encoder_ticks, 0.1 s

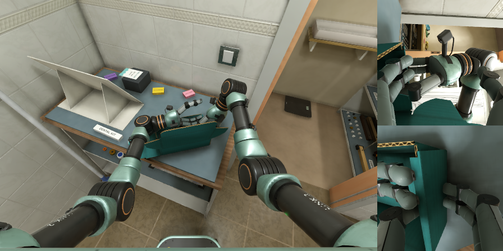R joints 39 -8 61 17 -104 84, 583 -76 39, -10 38 -92, 24 -89 -39, 6, tips 0 -12 143, 12 11 144, -12 10 144. L joints 27 -6 54 92 -73 79, 607 -44 130, 25 -96 9, -3 8 100, 94, tips 0 64 146, 12 -48 149, -12 -47 149. Torso joints 742. Base. Head 0 52. Camera 122 3 657, 62 0 -79, 0 -100 0
2495,1954,2740,2240,867,3004,6,0,-12,143,12,11,144,-12,10,144,2359,1977,2666,3095,1222,2952,94,0,64,146,12,-48,149,-12,-47,149,742,0,0,2048,2047,2640

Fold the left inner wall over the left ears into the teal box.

2502,1958,2722,2253,872,3002,0,0,9,130,12,-8,135,-12,-10,135,2365,1978,2629,3093,1225,2930,126,0,64,146,12,-93,134,-12,-93,134,741,0,0,2048,2047,2640
